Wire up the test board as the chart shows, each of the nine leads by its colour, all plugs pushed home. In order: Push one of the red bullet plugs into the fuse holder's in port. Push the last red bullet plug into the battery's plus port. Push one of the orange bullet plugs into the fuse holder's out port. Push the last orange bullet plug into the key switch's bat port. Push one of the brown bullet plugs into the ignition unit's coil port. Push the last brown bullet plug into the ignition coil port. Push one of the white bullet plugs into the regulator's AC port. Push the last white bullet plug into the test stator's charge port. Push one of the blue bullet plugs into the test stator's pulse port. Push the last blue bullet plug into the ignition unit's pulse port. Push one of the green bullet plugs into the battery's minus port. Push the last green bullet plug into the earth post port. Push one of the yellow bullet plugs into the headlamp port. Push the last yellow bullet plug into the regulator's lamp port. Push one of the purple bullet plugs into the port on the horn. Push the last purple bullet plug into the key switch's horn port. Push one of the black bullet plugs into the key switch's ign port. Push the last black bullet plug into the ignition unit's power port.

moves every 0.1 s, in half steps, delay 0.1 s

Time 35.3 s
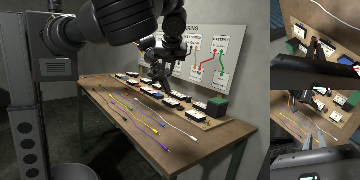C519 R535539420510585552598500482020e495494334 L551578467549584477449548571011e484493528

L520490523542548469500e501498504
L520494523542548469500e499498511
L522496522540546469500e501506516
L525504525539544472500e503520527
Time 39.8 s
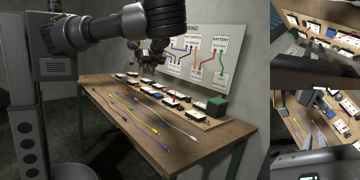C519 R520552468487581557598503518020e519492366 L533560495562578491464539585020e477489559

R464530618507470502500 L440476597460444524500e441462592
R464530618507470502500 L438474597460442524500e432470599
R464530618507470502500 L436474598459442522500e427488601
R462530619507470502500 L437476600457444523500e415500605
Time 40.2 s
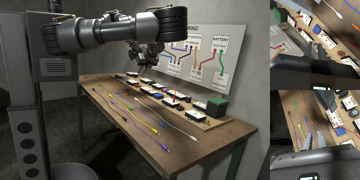C519 R512558493473578556592503539020e527496391 L520555515554584490429551549020e465483578

R462532619507470502500 L439476601457444523500
R464532618507470502500 L439474599458444525500
R464534616507472502500 L439474599458444525500
R465542609507472502500 L440476597459444522500
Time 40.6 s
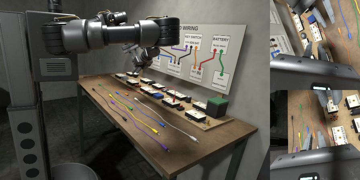C519 R503565518459575552581503559020e528502418 L507549536546587484411546500020e446484600

R467556602507472502500 L439474599459442522500e380520570
R475572582506480500500 L438476597459444522500e375520562
R482582559504488499500 L440474597459446522500
R491574535502494499500 L440474597463450521500
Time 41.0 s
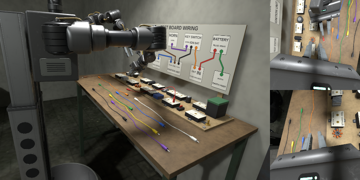C519 R496576539449572547568501573020e521510444 L494544556541588474416525452020e421488615

R496560518502498499500 L440474597466454518500
R500540506 L447478581477470512500
R500524500 L458484563489486506500
R503514497 L478490535497496503500
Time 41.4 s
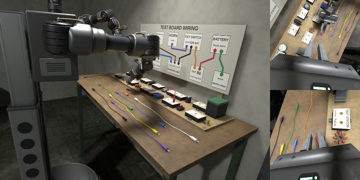C519 R494589544447572546566501575020e517518451 L482539576540585466434501425020e398494621

R503508497
L502500499
hold
hold
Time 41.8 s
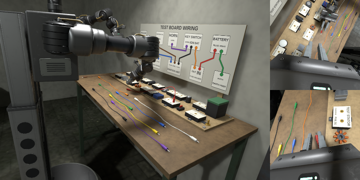C519 R495591544448572546566500575020e517520451 L479538580539585465435499424020e394495621

R498500501
R500504500
R499520498
R499538496
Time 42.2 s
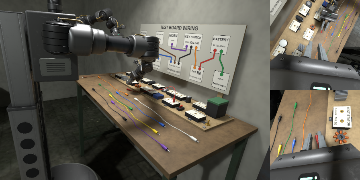C519 R495591544448572546566500575020e517520451 L478538580539585465435499424020e395495621

R499542498
R500536500
R500528500
R501522497499502498500
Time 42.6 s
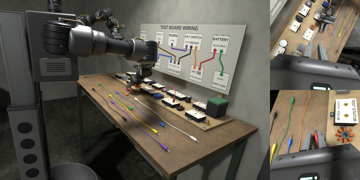C519 R495598543448572546566500575020e516525452 L479538580539585465435499424020e395495621

R501514497
hold
R500502500
hold
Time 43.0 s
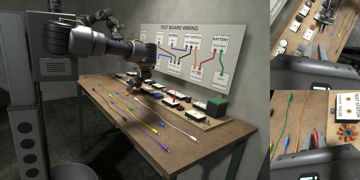C519 R495603543448572546567500575020e515527453 L479538580539585465435499424020e395495621

hold
hold
R500500500500500500480
hold
hold
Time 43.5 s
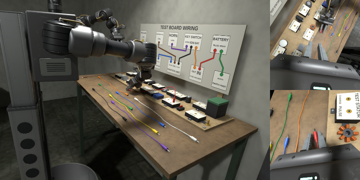C519 R495603543448572546567500574020e515527453 L479538580539585465435499424020e395495621

hold
R499498498
hold
hold
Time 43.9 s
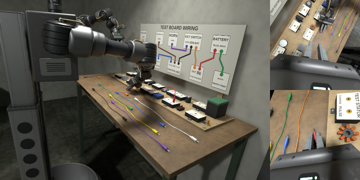C519 R495603543448572546567500575010e515527453 L479538580539585465435499424020e395495621

R500500500
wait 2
R500468500e506472494
R503434497499498498500
R521406487494496489500
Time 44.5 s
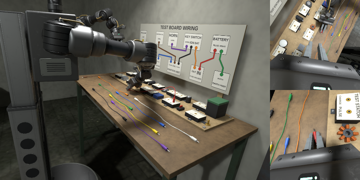C519 R495600543448572546567500574010e516525452 L479538580539585465435499424020e395495621

R540400474488494479500
R572420452482490466500
R598450435477486457500
R615474427474486454500
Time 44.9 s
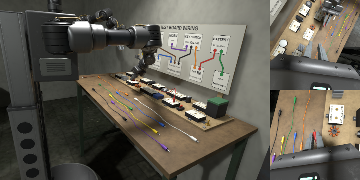C519 R503582538459582539563495577010e518505450 L479538580539585465435499424020e395495621

R622488424472486450500e474422517
R625494421472486450500e472434518
R625492421472488450500e478456516
R625492421474488450500e491486511
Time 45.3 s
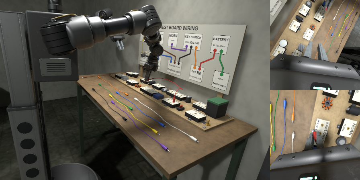C519 R525578525483596522553491584010e513488453 L479538580539585465435499424020e395495621

R625496419472486448500e501508502
R626498417472486448500e508518497
R627496419472486448500e511522490
R625494421472486450500e511522490
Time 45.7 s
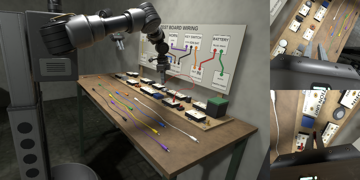C519 R551577509517598504542489590011e513488453 L479538580539585465435499424020e395495621

R623494422472486450500e516530484
R623496422474486450500e524540471
R619498421475488451500e527548468
R611510428481490462500e527556461
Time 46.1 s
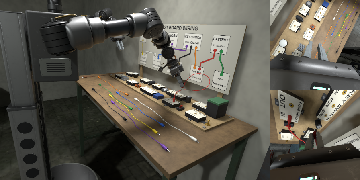C519 R577575493550586490529494596011e517494449 L479538580539585465435499424020e395495621

R594526441488494477500e523564467
R564542457494496487500e516558480
R531550479498498494500e508548493
R509540495
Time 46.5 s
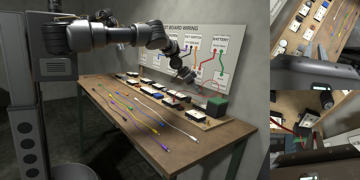C519 R599578479569571484523500597011e521506443 L479538580539585465435499424020e395495621

R500528500
R498514501
R499508498
hold
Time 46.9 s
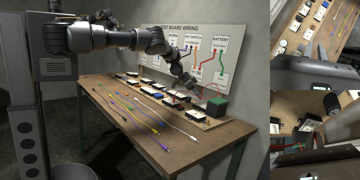C519 R601586478570570484522500598011e521511443 L479538580539585465435499424020e395495621

hold
R500500500
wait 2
R499504498497500499500
R499508496495502498500
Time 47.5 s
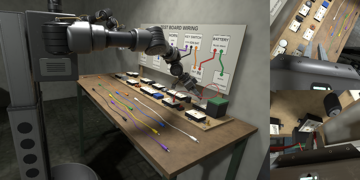C519 R601586478570570484522500598011e521511443 L479538580539585465435499424020e395495621

R499510496e501518502
R499510498e502518495
R501514497
R500516500
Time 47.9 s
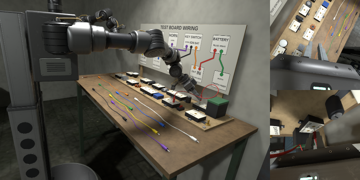C519 R601588477571569482523502597011e521514444 L479538580539585465435499424020e395495621

R500518500
R500522500
R500524500
R500526500
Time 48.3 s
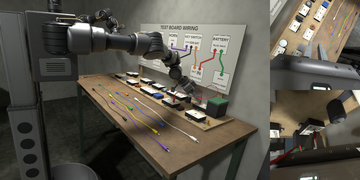C519 R601591477571568482523502597011e521517444 L478538580539585465435499424020e395495621

R500526500
R500526500
R500514500
R500506500
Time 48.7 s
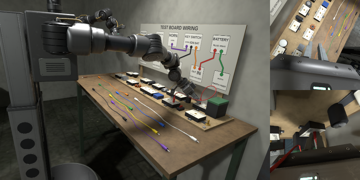C519 R601593477572567482523502597011e520519445 L478538580539585465435499424020e395495621

hold
hold
hold
R498504501500500500510
R498504501500500500509
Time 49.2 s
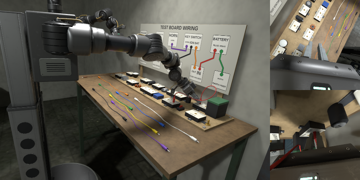C519 R601593477571568482523502597011e520518445 L478538580539585465435499424020e395495621

hold
hold
hold
R499500498
